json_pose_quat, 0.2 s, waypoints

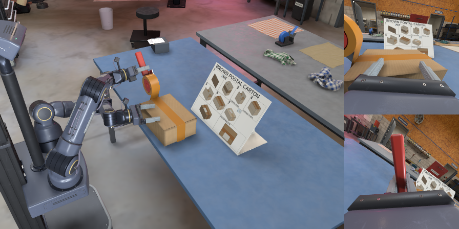R 628 121 225, 100 3 0, 2 -76 65, 22. L 552 -122 115, 97 -23 -4, -23 -97 0, 100. Base. Camera -16 -1264 1083, 40 68 -61, 87 -50 1
{"right": {"position": [0.628, 0.121, 0.225], "rotation": [0.234, 0.660, 0.253, 0.668], "gripper": 0.022}, "left": {"position": [0.552, -0.122, 0.115], "rotation": [0.081, 0.718, -0.084, 0.687], "gripper": 0.100}, "base": [0.000, 0.000, 0.000]}

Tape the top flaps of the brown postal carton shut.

{"right": {"position": [0.629, 0.117, 0.228], "rotation": [0.230, 0.662, 0.249, 0.668], "gripper": 0.000}, "left": {"position": [0.553, -0.123, 0.106], "rotation": [0.079, 0.728, -0.085, 0.675]}, "base": [0.000, 0.000, -0.001]}
